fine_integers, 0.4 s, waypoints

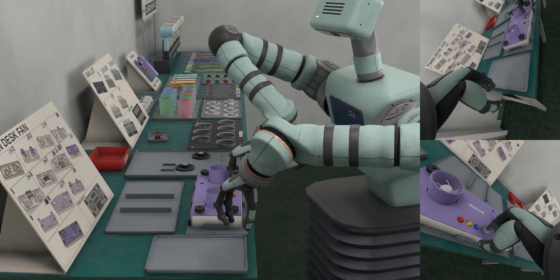R 387 -80 67, 3 -2 -100, 81 -59 4, 15, tips 12 20 104, 13 59 105, 5 36 62. L 506 319 137, 0 0 -100, -58 82 0, 31, tips 13 -18 104, 20 -61 106, 5 -62 105. Base. Camera 781 1331 618, -21 -93 -29, -98 22 -1
38743,-7959,6664,27697,14157,332,1535,1246,1991,10411,1257,5936,10459,545,3636,6224,50559,31946,13743,-9505,29926,47,3131,1276,-1756,10429,2024,-6131,10569,487,-6164,10483,0,0,0

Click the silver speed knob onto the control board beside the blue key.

38936,-8128,7052,27789,14236,133,1557,1262,2017,10413,1278,5845,10520,542,3625,6223,50719,31926,13713,-9509,29933,58,3125,1281,-1727,10428,2021,-6136,10567,562,-6250,10483,0,2,0
